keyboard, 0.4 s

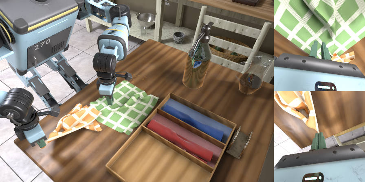R -339 634 374, -1 100 0, 62 1 -79, 2. L -119 663 601, 0 100 0, -12 0 -99, 14. Base. Camera 1446, 0 71 71, 100 0 0

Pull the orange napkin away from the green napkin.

R> x2 L> a2 f6 s2
